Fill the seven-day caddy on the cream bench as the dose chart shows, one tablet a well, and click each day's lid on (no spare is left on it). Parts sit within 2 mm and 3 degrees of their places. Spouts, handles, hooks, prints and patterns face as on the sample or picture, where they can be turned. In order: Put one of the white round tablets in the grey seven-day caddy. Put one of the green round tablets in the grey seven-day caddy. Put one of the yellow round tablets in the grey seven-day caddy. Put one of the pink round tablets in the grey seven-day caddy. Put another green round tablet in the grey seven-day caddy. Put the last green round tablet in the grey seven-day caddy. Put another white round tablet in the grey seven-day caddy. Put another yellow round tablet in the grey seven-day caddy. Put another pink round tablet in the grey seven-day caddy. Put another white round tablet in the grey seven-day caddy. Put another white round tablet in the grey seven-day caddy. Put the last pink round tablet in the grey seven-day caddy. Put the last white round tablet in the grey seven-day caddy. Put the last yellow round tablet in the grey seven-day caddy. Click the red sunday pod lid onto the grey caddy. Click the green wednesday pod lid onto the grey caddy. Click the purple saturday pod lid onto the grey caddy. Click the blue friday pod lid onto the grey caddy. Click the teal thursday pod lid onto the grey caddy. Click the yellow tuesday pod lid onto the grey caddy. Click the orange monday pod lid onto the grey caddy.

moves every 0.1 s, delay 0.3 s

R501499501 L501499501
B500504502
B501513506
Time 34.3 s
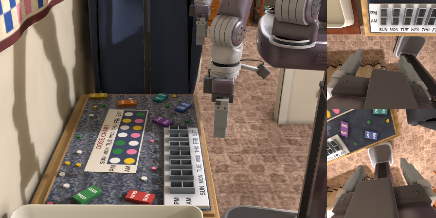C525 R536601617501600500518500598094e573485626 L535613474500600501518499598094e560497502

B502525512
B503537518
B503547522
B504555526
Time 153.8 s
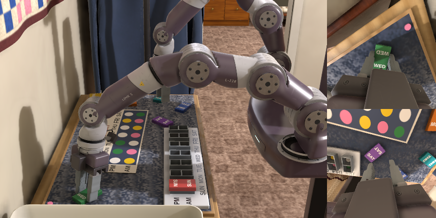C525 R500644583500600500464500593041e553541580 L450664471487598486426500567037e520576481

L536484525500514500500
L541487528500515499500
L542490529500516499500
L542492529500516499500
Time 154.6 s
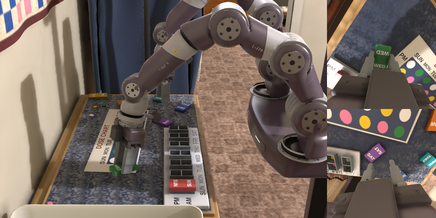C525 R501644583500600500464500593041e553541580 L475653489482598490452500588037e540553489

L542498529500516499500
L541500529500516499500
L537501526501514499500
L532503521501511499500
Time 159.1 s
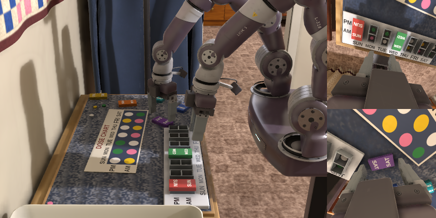C525 R500659577501600500427501568084e545548577 L524633497487599500491499600041e581531485

R501499501 L532488452499495495500
L533491451499495495500
Re495495500 L532493452499495496500e507500507
L529496456499495496500
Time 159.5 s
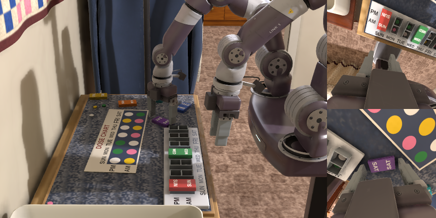C525 R500661576501600500423501564084e543549577 L537626477492600500484498599041e597529483

L525500461499496496500
L520504471499497497500
L514506480499498497500
L508504490
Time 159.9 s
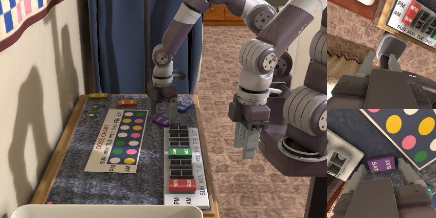C525 R500661577500600500424500564084e542548577 L549623458497600501477498597041e601528488

L503501496
hold
hold
R501506500
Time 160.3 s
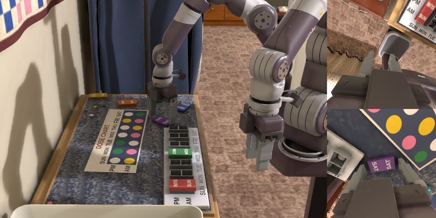C525 R500661577500600500424500564084e542548577 L553625451499600501475499597041e597528487

R501511500500500501500
R501510500
R501504500
hold
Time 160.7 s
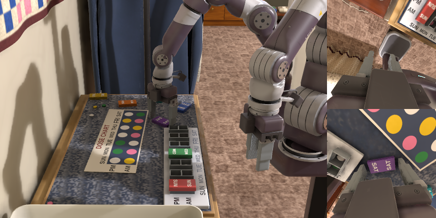C525 R500662577500600500424500564084e542549577 L554625451500600500475500597041e597528487

hold
R501499500500500500478
hold
hold
R500500501
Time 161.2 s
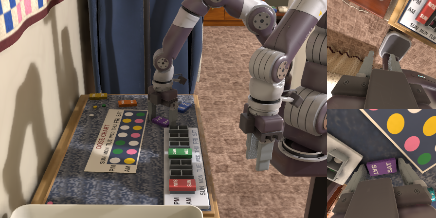C525 R500665577500600500424500564084e540550577 L554625451500600500475500597041e597528487

R501495499500498500500
R503486496500496500500
R506480492500491500490
R509479487500486500500
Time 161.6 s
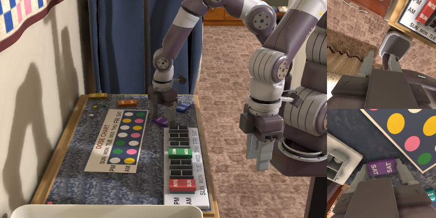C525 R500664577500600500424500564069e540550577 L554625451500600500475500597041e597528487

R511482483500483500500
R512485480500482500500
R513488478500481499500
R514491477499481499500
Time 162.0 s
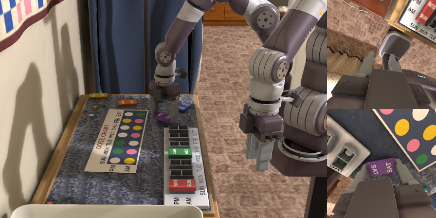C525 R502658573500600500416500554069e546545575 L554625451500600500475500597041e597528487

R514495477499482500500
R514498477499482500500
R513502479500483500500
R510507485500485500500
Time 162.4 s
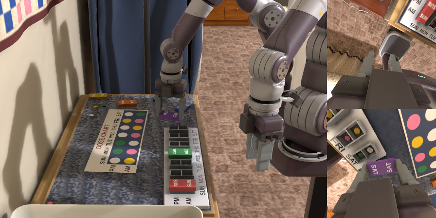C525 R507653565500600500405500532069e552541571 L554625451500600500475500597041e597528487

R506508491499490500500
R502504497499496500500
hold
R500499500500500500500
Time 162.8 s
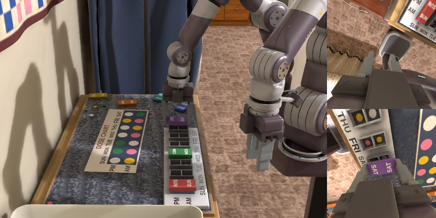C525 R512653556499600500400499506069e554541567 L554625451500600500475500597041e597528487

hold
R501500500
R502501499
R502502499
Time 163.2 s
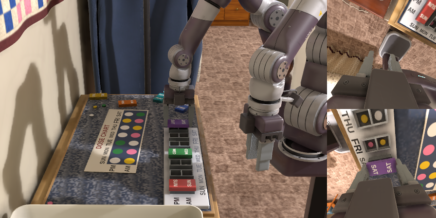C525 R513655554500600499400500500069e553541566 L554625451500600500475500597041e597528487

R501503500
R501504500
R500504500
R500504500
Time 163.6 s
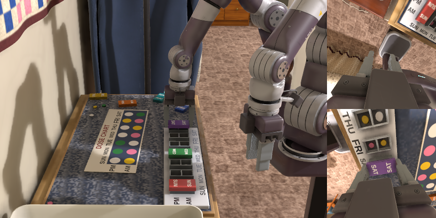C525 R514655554500600500400500500069e553542566 L554625451500600500475500597041e597528487

R501504500
hold
R501501501
hold
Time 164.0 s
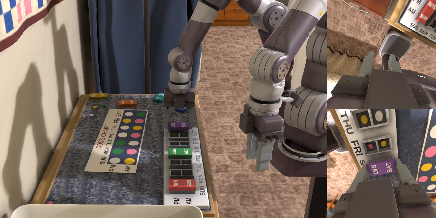C525 R514657554500600500400500500069e552543566 L554625451500600500475500597041e597528487

hold
hold
R500504500
R500509500
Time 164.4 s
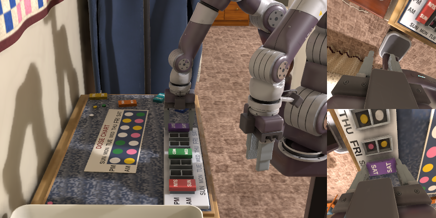C525 R514658554500600499400500500069e551543566 L554625451500600500475500597041e597528487

R501510500
R501511500
R501508500
R501503500
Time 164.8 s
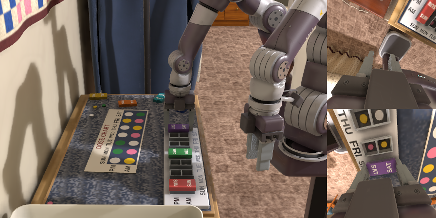C525 R514659554500600500400500500069e551543565 L554625451500600500475500597041e597528487

R501501500
R501500500500500500511
hold
hold
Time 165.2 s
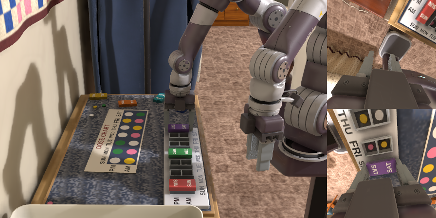C525 R514659554500600500400500500069e551543565 L554625451500600500475500597041e597528487

hold
R500497501
R500489503500501500500
R501482507500502500500
R504484522500506500500
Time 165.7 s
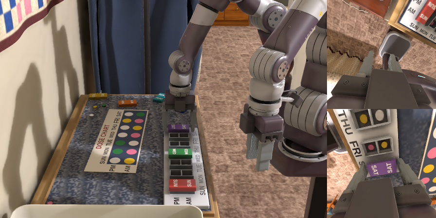C525 R514659554500600500400500500080e551543565 L554625451500600500475500597041e597528487

R505489538500511500471
R506494547500513499500
R506498551501514499500
R506500553501514500500
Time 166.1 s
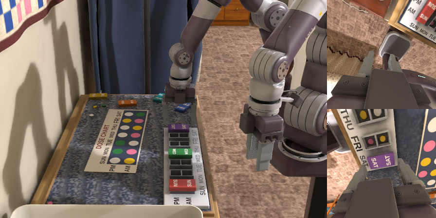C525 R514654556499600500400499502080e555540568 L554625451500600500475500597041e597528487

R507502553501514500500
R507505553501514500500
R507507551501514500500
R506510545502513499500
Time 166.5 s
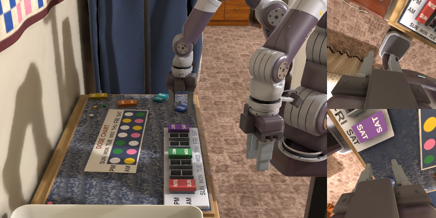C525 R516652579500600499403500524051e558538578 L554625451500600501475499597041e597528487

R505513537502511499500
R503515525501508500500
R502514514501506500500
R502508506
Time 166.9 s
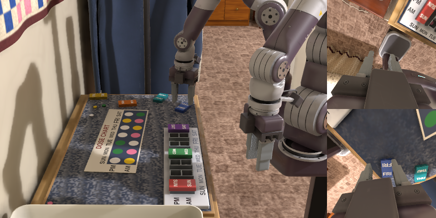C525 R519655600500600499410501543051e557540588 L554625451500600500475499597041e597528487

hold
R501500500
hold
R500501500
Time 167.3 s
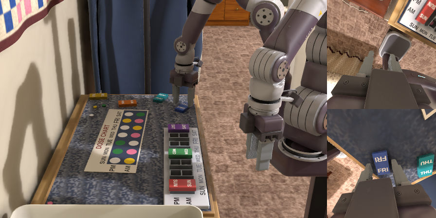C525 R520660607501600499414501551051e553543593 L554625451500600500475500597041e597528487

R500506499
R499512499500500501500
R499510500
R500505500
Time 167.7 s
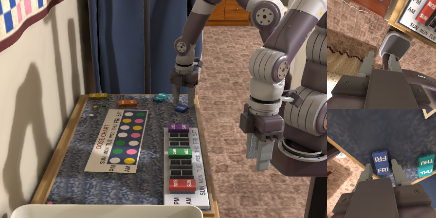C525 R520661607500600500414500551051e553544593 L554625451500600500475500597041e597528487

hold
hold
R501499500500500500478
hold
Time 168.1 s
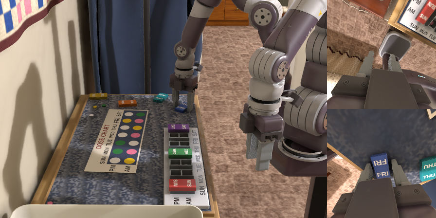C525 R519664607500600500414500551051e551546594 L554625451500600500475500597041e597528487

hold
hold
R500498499
R500491494500502500500
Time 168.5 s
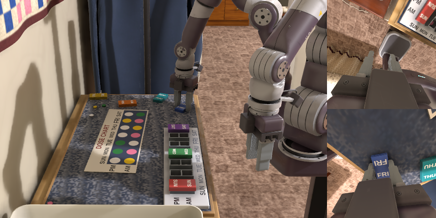C525 R520665607500600500414500551036e551546594 L554625451500600500475500597041e597528487

R500484487500505500490
R498481476500510500500
R497483467500515500500
R497486461499518500500
R496488459499518500500
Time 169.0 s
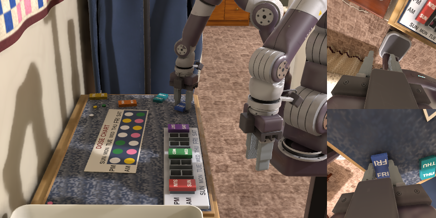C525 R519661604500600500416500554036e553544592 L554625451500600500475500597041e597528487

R496491459499518500500
R497493458498519500500
R496494458498519500500
R496494458499518500500
